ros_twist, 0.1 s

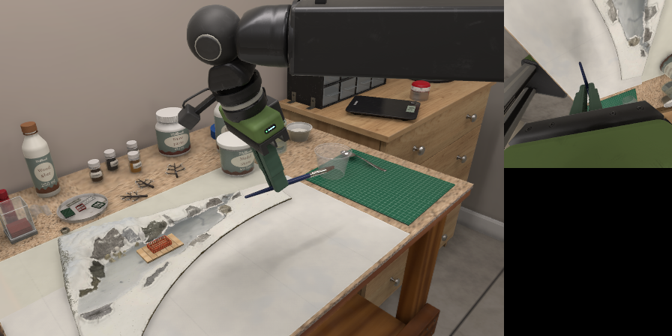R 215 680 149, 20 -29 -94, 83 56 0, 7. Camera -362 663 482, 88 9 -47, 8 -100 -3

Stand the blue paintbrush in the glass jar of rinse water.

twist: {linear: {x: -0.002, y: 0.000, z: 0.006}, angular: {x: 0.00, y: 0.00, z: 0.00}}
gripper: {position: 0.000}
